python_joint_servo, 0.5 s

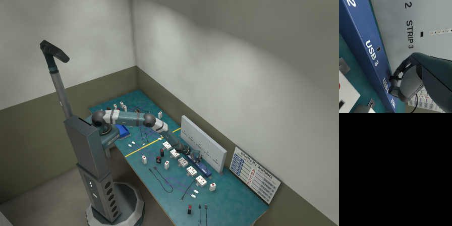R joints 54 87 61 -23 -49, 479 -604 44, -11 -61 -78, 95 -29 9, 4, tips 16 33 108, 18 58 111, 6 45 63. Torso joints 819. Base. Camera -683 -1112 1617, 62 44 -65, 58 -81 1
arm.servo_j([0.944, 1.516, 1.056, -0.394, -0.847])
arm.gripper.move(0.004)
arm.move_thumb(0.016, 0.033, 0.108)
arm.move_index(0.018, 0.058, 0.111)
arm.move_middle(0.006, 0.045, 0.063)
torso.move(0.819)
base.move(0.000, 0.000, 0.000)

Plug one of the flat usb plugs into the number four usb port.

arm.servo_j([0.944, 1.550, 1.021, -0.386, -0.847])
arm.gripper.move(0.000)
arm.move_thumb(0.020, 0.056, 0.090)
arm.move_index(0.026, 0.026, 0.082)
